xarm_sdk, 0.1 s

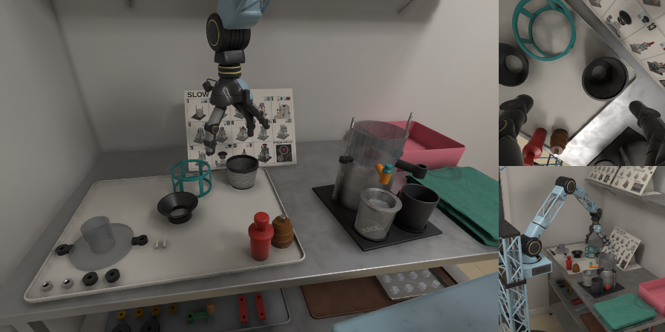R 746 192 194, 0 -1 -100, 53 -85 1, 142, tips 0 -84 176, 30 125 157, 0 81 178, -30 124 157. Camera 83 333 500, 83 -24 -51, -28 -96 1
arm.set_servo_cartesian([746.0, 191.6, 193.8, 179.4, 0.3, 32.0])
arm.set_gripper_position(790)
arm.move_thumb(0.0, -83.6, 176.0)
arm.move_index(30.3, 124.8, 156.7)
arm.move_middle(0.0, 81.4, 178.0)
arm.move_ring(-30.3, 124.4, 156.8)

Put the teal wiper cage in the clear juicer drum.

arm.set_servo_cartesian([765.9, 240.7, 165.6, 179.6, -0.1, 32.0])
arm.set_gripper_position(792)
arm.move_thumb(0.0, -84.3, 176.1)
arm.move_index(30.3, 124.9, 156.6)
arm.move_middle(0.0, 81.6, 178.0)
arm.move_ring(-30.3, 124.5, 156.7)
